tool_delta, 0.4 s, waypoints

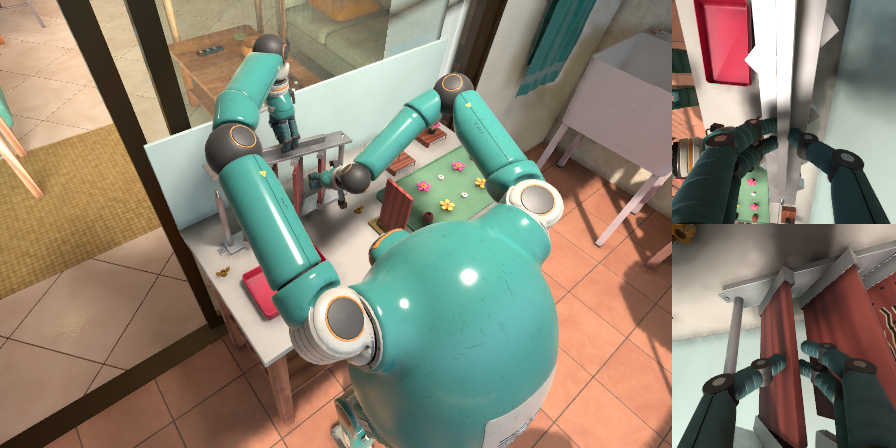R -1 782 829, -33 64 69, -91 0 -42, 12, tips 0 -6 140, 12 27 148, -12 19 147. L -102 640 796, 8 100 -4, -59 8 80, 6, tips 0 11 145, 12 -12 146, -12 -12 147. Base. Camera 1746, 4 77 64, 100 -5 0

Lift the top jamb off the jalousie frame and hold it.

R515516471500500500515t500484506i500496499m500503500 L505500498500500500494t500468479i500524487m500528485 B500500500
